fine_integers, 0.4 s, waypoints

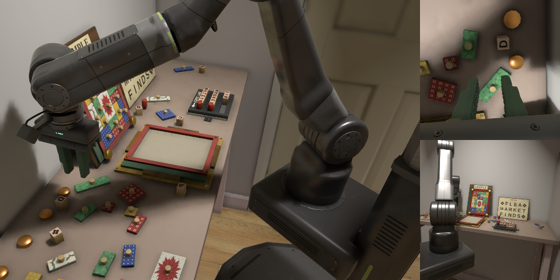R 353 492 87, 0 -1 -100, 85 53 -1, 27. Camera -216 677 575, 57 -58 -58, -67 -74 7
35297,49237,8749,15261,27430,-115,2731

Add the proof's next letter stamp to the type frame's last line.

34955,53894,5569,15299,27451,-43,2731
